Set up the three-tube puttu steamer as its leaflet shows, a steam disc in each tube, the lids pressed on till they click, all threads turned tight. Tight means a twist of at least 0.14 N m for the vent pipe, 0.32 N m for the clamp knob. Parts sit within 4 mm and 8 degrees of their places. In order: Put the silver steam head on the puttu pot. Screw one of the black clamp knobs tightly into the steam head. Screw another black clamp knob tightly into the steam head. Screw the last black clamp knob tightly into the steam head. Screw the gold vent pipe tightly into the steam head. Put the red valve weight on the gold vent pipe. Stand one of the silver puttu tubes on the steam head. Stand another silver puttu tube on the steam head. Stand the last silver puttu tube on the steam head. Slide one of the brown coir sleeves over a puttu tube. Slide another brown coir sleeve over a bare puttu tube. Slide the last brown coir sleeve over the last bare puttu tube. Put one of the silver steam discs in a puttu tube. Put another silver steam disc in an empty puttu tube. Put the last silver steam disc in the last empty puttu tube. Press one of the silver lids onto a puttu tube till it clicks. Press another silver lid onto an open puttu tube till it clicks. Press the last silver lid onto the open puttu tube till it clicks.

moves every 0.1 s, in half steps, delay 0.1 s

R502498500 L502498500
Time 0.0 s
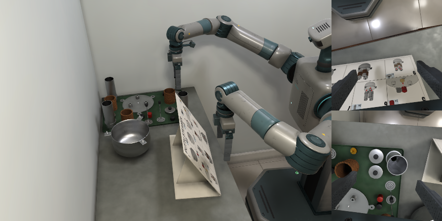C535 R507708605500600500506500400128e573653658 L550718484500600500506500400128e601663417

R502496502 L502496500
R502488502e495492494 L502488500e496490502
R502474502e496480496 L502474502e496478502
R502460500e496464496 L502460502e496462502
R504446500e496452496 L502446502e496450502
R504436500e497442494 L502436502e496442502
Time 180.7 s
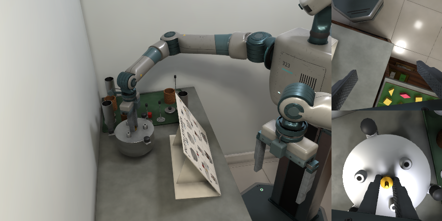C535 R451733542500600500540500592025e503652609 L571666390500600500558500418128e650610360

R504496501502658499500
R504496501502658499500e496498493
R504496501502656499500
R504496501502628499500
R504496501502582499500
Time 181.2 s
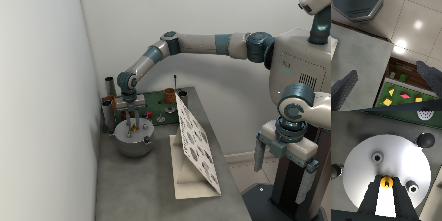C535 R451733542500600500600500509025e503652609 L571667390500600500558500418128e650610360

hold
hold
hold
hold
R502496499500452500512
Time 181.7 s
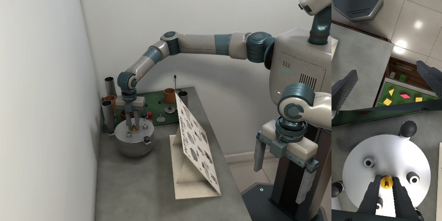C535 R451733542500600500599500483025e503652609 L571666390500600500558500418128e650610360

R502496499500406500500
R502498499500364500500
R502498499500350500500
R502498499500344500500
R503498501500344500500e496496493
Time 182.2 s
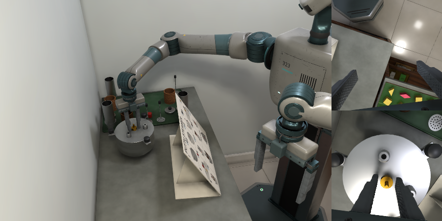C535 R451733542500600500591500541037e503653609 L571666390500600500558500418128e650610360

R503498501500344500500
R502498499500344500500
R502496499498342501500
R502496499498342501500
R502496499500342500500
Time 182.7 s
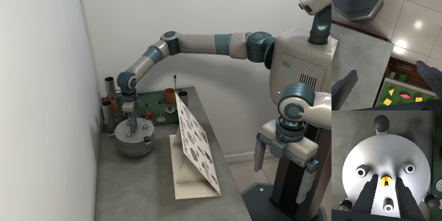C535 R451733542500600500498500600037e503652608 L571666390500600500558500418128e650610360

R502498499500344500500e496492493
R504498499500344500500
R502498499500344500500
R504498499500342500500
R502496499500342500500
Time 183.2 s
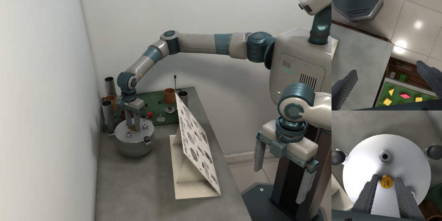C535 R451733541500600500412500547037e503651608 L571666390500600500558500418128e650610360

R504496499500342500500
R503496501500342500500
R504498501500344500500
R503498501499344498500e496496493
R504498499499344498500
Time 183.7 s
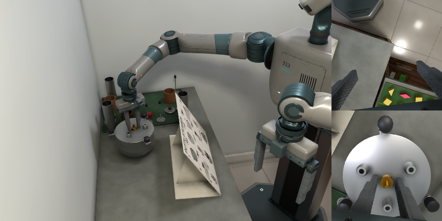C535 R451733542500600500417500445037e503651608 L571666390500600500558500418128e650610360

R502498499500342500500
R502496499500342500500
R503496501500342500500
R503496501500350500463
R503498501500420500500e496494493
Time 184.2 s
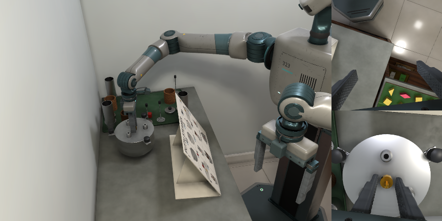C535 R451733541500600500508500400037e503651608 L571666390500600500558500418128e650610360

R503498501500512500500
R502498499500594500500
R502498499500636500500
R502498499500652500500
R502498499500656500500
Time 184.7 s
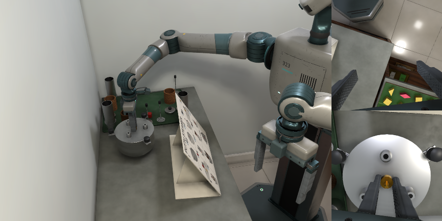C535 R451733541500600500485500401025e503650608 L571666390500600500558500418128e650610360

R502498499500656500500
R502498499500656500500e495502491
R502498499502658499500
R502498499502658499500
R503498501502658499500
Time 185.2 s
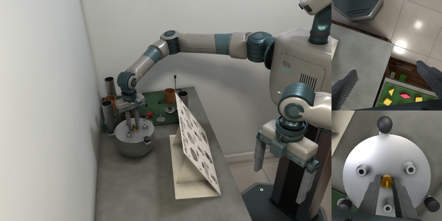C535 R451733541500600500411500455025e503651608 L571666390500600500558500418128e650610360

R503498501500658500500
R503498501500658500500e496502493
R503498501500658500500
R503498501500656500500
R503498501500656500500
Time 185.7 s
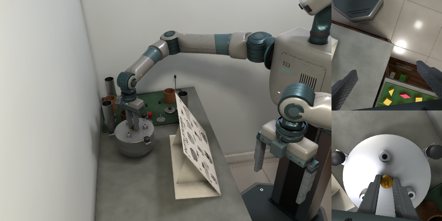C535 R451733541500600500424500565025e503651608 L571666390500600500558500418128e650610360

R503498501500656500500
R503498501500658500500e499504496
R503498501502658499500
R503498501502658499500
R503498501502658499500
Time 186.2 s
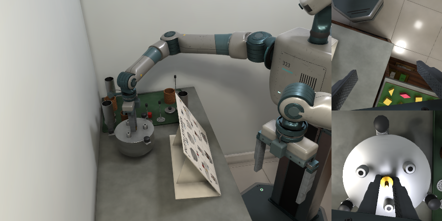C535 R451733542500600500510500600025e503652609 L571666390500600500558500418128e650610360

R503498501502658499500e495502491
R504498501502658499500
R504498501502656499500
R504498501502656499500
R504498501502628499500
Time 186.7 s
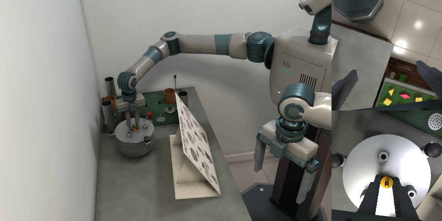C535 R451733542500600500596500529025e503653609 L571666390500600500558500418128e650610360

R504498501500582500500
hold
hold
hold
hold
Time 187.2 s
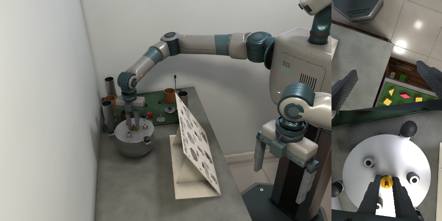C535 R451733542500600500599500484025e503653609 L571666390500600500558500418128e650610360

R503498501500452500512e496496493
R503498501500406500500
R502498499500364500500
R501496497500350500500
R501498497500344500500
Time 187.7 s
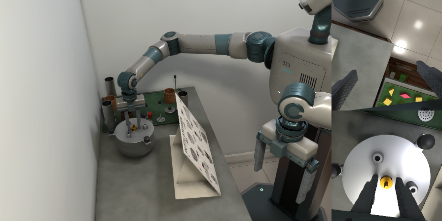C535 R451733542500600500595500531037e503653609 L571666390500600500558500418128e650610360

R502498499500344500500e496496493
R502498499500344500500
R502496499500344500500
R502496499500342500500
R502496499500342500500
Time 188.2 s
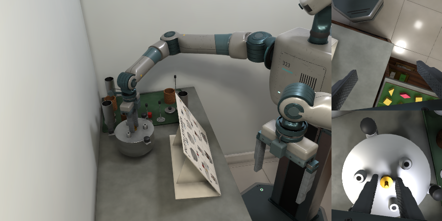C535 R451734542500600500520500598037e503652608 L571666390500600500558500418128e650610360

R502498499498342501500
R502498499498342501500e496494495
R502498499500344500500
R502496499500344500500
R504496499500344500500
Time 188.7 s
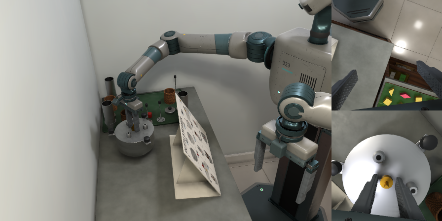C535 R451733541500600500423500564037e503652608 L571666390500600500558500418128e650610360

R504498501500342500500
R504498501500342500500
R503498501500342500500
R502498499500344500500e496494493
R502498499500344500500
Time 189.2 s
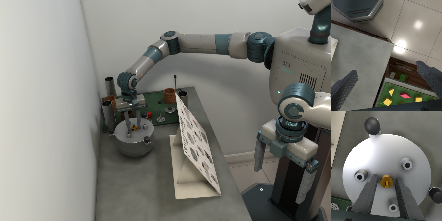C535 R451733541500600500407500464037e503652608 L571666390500600500558500418128e650610360

R504496499500344500500
R504496501500342500500
R503496501500342500500
R503498501500342500500
R503498501500348500463
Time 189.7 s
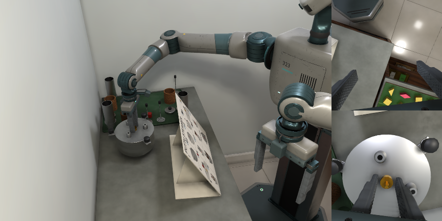C535 R452733541500600500487500401037e503651608 L571666390500600500558500418128e650610360

R502498499500420500500e496494493
R502498499500512500500
R502498499500594500500
R502498499500636500500
R502498499500652500500
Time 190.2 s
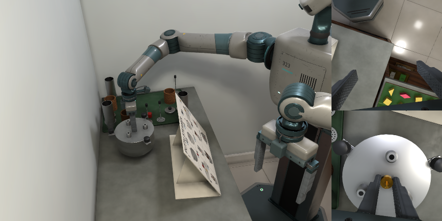C535 R452733542500600500506500400026e503650608 L571666390500600500558500418128e650610360

R502498499502656499500
R502498499502658499500
R502498499500658500500e495500491
R502498499500658500500
R503498501500656500500
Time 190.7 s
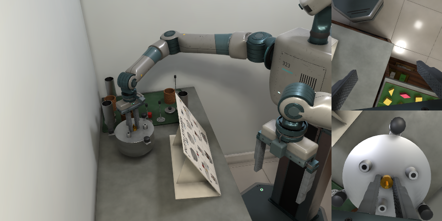C535 R451734541500600500416500446026e503651608 L571666390500600500558500418128e650610360

R503498501500656500500
R503498501500656500500
R503498501500658500500
R503498501500658500500
R503498501500658500500e496498493
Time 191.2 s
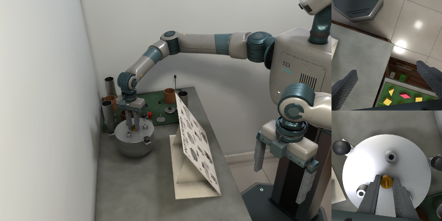C535 R451734541500600500412500547026e503652608 L571666390500600500558500418128e650610360

R503498501500658500500
R503498501500658500500
R503498501500658500500
R503498501500656500500
R503498501500656500500
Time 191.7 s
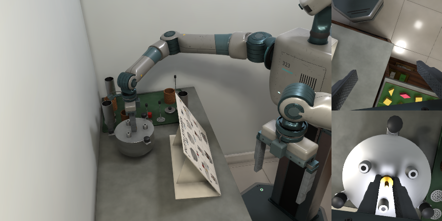C535 R451734542500600500499500600026e503652608 L571666390500600500558500418128e650610360

R504498501500656500500
R504498501500658500500e499502496
R504498501500658500500
R504498501500658500500
R504498501500658500500
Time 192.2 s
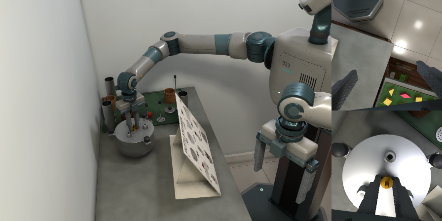C535 R451734542500600500587500549026e503653609 L570666390500600500558500418128e650610360

R502496499500466500500
hold
hold
hold
hold
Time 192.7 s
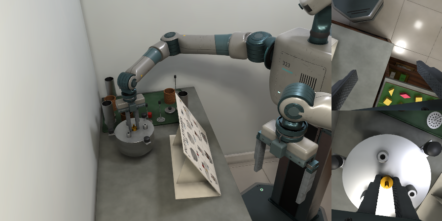C535 R451734542500600500590500543025e503653609 L571666390500600500558500418128e650610360

R503496501500500500500
R503496501500524500500
R503496501500540500500
R503496501500550500500
R502496499500554500500
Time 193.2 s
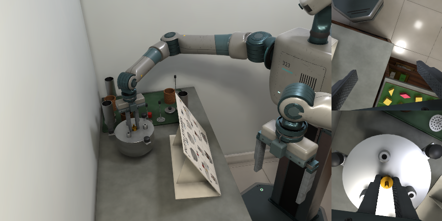C535 R451734542500600500592500539025e503653609 L571666390500600500558500418128e650610360

R502496499500552500500
R502496499500538500500
hold
R502496499500510500500
hold
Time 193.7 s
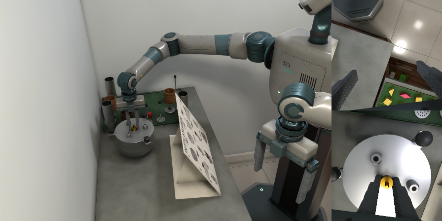C535 R451734542500600500599500513025e503654609 L571666390500600500558500418128e650610360

hold
hold
R502496499501502502514
hold
hold
R504498501
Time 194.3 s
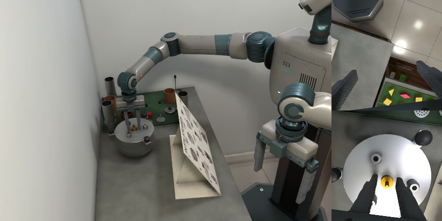C535 R451733542500600500599500512039e503654609 L571666390500600500558500418128e650610360

R504486501
R504464501e497484499
R505434511e500474506
R509410531e510466524
R516410560e522466545
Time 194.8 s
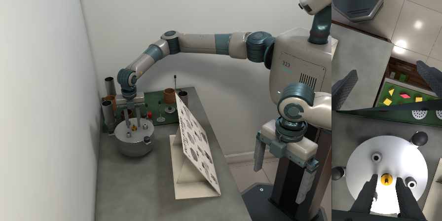C535 R451728542499600500599501512039e503652609 L570666390500600500558500418128e650610360

R524430593e541468571
R530458618
R533480634
R535492640
R535498640
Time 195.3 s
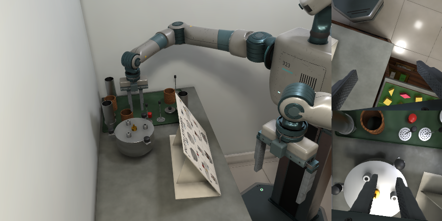C535 R456717562499600500599501512039e512646624 L571666390500600500558500418128e650610360

R534506638
R534514636
R532530632
R531548627
R526572611
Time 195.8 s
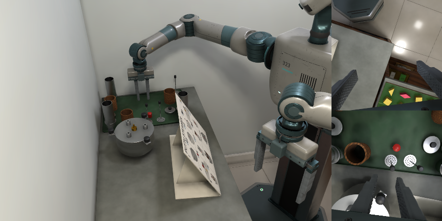C535 R462720589500600500599500512039e527642640 L571666390500600500558500418128e650610360

R522596592
R516610564
R512618540
R506606521
R504586507
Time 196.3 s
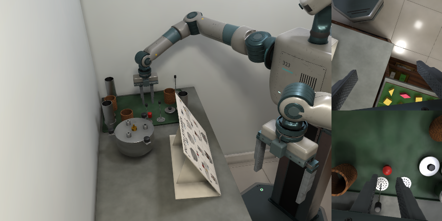C535 R465740604500600500599500512039e534642645 L571666390500600500558500418128e649610360

R503556503
R504530501
hold
hold
R502498499
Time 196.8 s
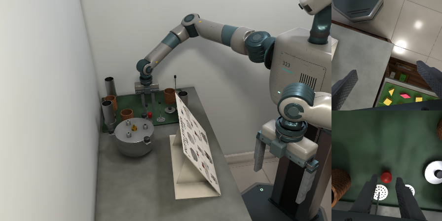C535 R465750605500600500599500512039e531644643 L571666390500600500558500418128e649610360

hold
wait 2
R502512499
R502526499
R501540497
R499542498
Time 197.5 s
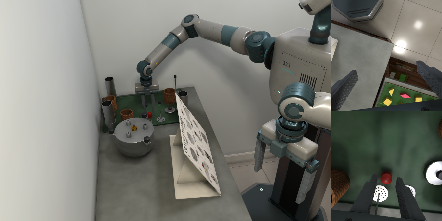C535 R465753605500600500599500512039e531644643 L571666390500600500558500418128e649610360

R501538497
R502530499
R502518499
hold
hold
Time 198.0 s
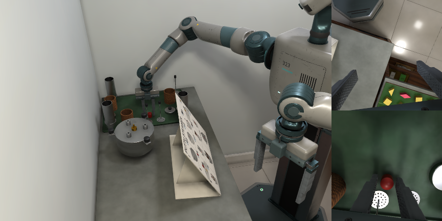C535 R465759604500600500599500512039e528647641 L571666390500600500558500418128e649610360

hold
R502498499500500500461
hold
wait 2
R502492499
R502470499
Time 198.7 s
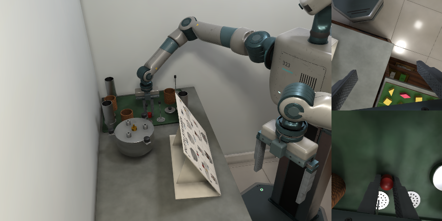C535 R465760604500600500599500512026e528647641 L571666390500600500558500418128e649610360

R502442499
R502404499500496500500
R505374496
R505356490500494500500
R506352479502494499500
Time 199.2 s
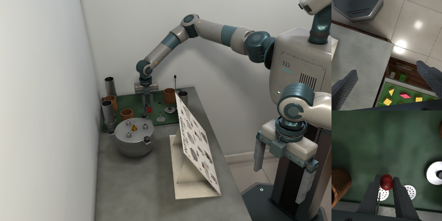C535 R465748604499600500599500513026e531643644 L570666390500600500558500418128e650610360

R508360458502492499500
R508374433500492500500
R510404403499492498500
R510434378499492498500
R503462361499492498500
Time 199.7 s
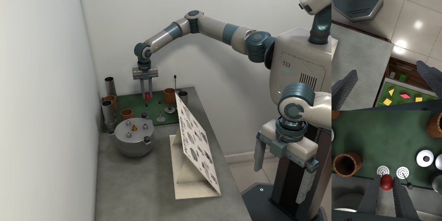C535 R466722595499600500598501518026e534640645 L571666390500600500558500418128e649610360

R494476353500492500500e419522427 Le498498501
R481484351500494500500e411520414
R467486353500494500500
R454488359500494500500
R444492365500492500500
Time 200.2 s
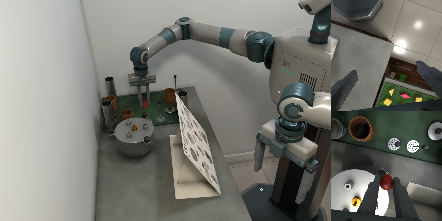C535 R464717567500600501597500522026e519644632 L570666390500600500558500418128e649610360

R440502374
R445514389499494503500
R461528422
R478534456499496503500
R492526481
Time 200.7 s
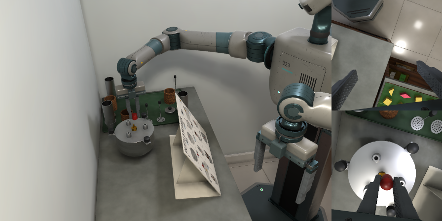C535 R453719544501600501596499526026e504649611 L570667390500600500558500418128e650609360

R498514494
hold
hold
hold
hold
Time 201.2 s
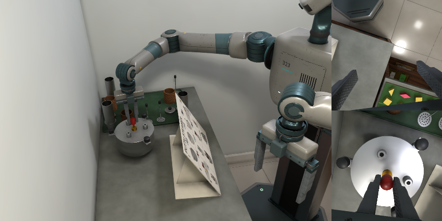C535 R451722541500600500596500527026e503650609 L571666390500600500558500418128e650609360

R504498501
R505500503
R505504503
R503508501
R503510501
R502512499
